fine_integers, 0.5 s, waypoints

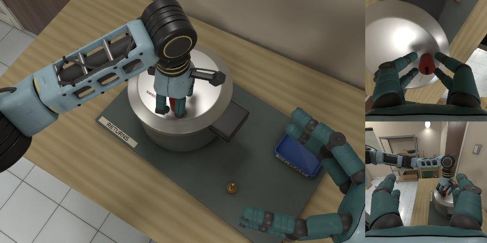R 476 -90 436, -1 100 -7, 100 1 -4, 112, tips 19 -66 131, 19 66 131, -19 66 131, -19 -66 131. L 590 132 206, 0 0 -100, -96 -28 0, 32, tips 19 24 131, 19 -24 131, -19 -24 131, -19 24 131. Base. Camera 344 -61 807, 32 24 -92, 52 -86 -5
47563,-8978,43634,-12751,-12323,-11377,11170,1857,-6586,13115,1857,6569,13122,-1857,6569,13122,-1857,-6570,13121,59037,13203,20580,25124,-18818,-64,3209,1857,2425,13129,1857,-2404,13083,-1857,-2402,13083,-1857,2403,13082,0,0,0

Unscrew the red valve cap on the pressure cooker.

47550,-8963,43638,-12747,-12332,-11384,11170,1857,-6583,13116,1857,6567,13123,-1857,6567,13123,-1857,-6567,13123,59050,13165,20510,13169,-28571,-42,2049,1857,1758,13072,1857,-1692,13026,-1857,-1691,13027,-1857,1692,13026,18,19,6
